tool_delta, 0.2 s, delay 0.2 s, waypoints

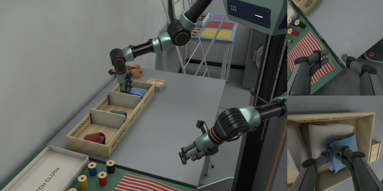R -99 727 1335, 14 94 32, 38 -35 85, 0, tips 0 -10 147, 12 6 148, -12 6 148. L 157 694 755, -46 85 26, 84 33 42, 30, tips 0 24 146, 12 -23 147, -12 -23 147. Base. Camera 800, -1 50 87, 100 1 0

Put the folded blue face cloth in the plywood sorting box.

R500497499503499501500t500518492i500488494m500485493 L500500500500500500499t500499500i500500500m500500500 B500500500
